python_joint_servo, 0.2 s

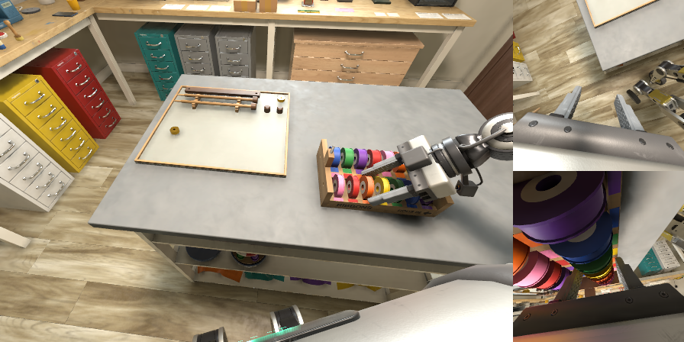R joints 100 106 -122 121 -63 52 -72, 302 -320 47, 23 62 -75, -94 35 0, 60. L joints 136 94 -112 132 -81 91 -15, 335 327 217, 31 -15 -94, -79 -59 -17, 61. Torso joints 422. Base. Head -14 52. Camera 113 -18 428, 60 -15 -79, -24 -97 0
right.servo_j([1.748, 1.849, -2.125, 2.103, -1.094, 0.913, -1.262])
right.gripper.move(0.060)
left.servo_j([2.382, 1.634, -1.953, 2.297, -1.406, 1.580, -0.259])
left.gripper.move(0.061)
torso.move(0.422)
base.move(0.000, 0.000, 0.000)
head.move(-0.245, 0.906)

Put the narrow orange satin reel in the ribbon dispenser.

right.servo_j([1.740, 1.876, -2.035, 2.138, -1.084, 0.950, -1.067])
